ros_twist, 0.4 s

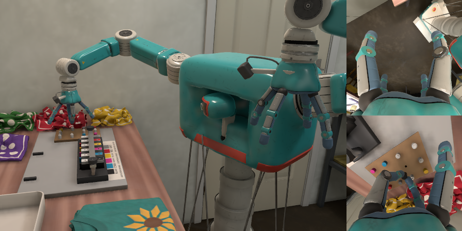R 380 -557 88, 0 1 -100, -16 -99 -1, 6, tips 0 -9 122, 83 0 118, 0 11 122, -84 0 117. L 316 333 301, 1 1 -100, 0 -100 -1, 126, tips 0 73 123, 73 0 123, 0 -73 123, -73 0 123. Base. Camera 817 598 488, -62 -73 -30, -77 64 3

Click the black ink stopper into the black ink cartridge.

right_twist: {linear: {x: 0.032, y: 0.219, z: 0.043}, angular: {x: 0.00, y: 0.00, z: 0.00}}
right_gripper: {position: 0.000}
right_thumb: {thumb_x: 0.000, thumb_y: 0.000, thumb_z: 0.000}
right_index: {index_x: -0.011, index_y: 0.000, index_z: 0.005}
right_middle: {middle_x: 0.000, middle_y: 0.000, middle_z: 0.000}
right_ring: {ring_x: 0.013, ring_y: 0.000, ring_z: 0.006}
left_twist: {linear: {x: 0.000, y: 0.000, z: 0.000}, angular: {x: 0.00, y: 0.00, z: 0.00}}
left_gripper: {position: 0.126}
left_thumb: {thumb_x: 0.000, thumb_y: 0.000, thumb_z: 0.000}
left_index: {index_x: 0.000, index_y: 0.000, index_z: 0.000}
left_middle: {middle_x: 0.000, middle_y: 0.000, middle_z: 0.000}
left_ring: {ring_x: 0.000, ring_y: 0.000, ring_z: 0.000}
cmd_vel: {linear: {x: 0.000, y: 0.000}, angular: {z: 0.000}}
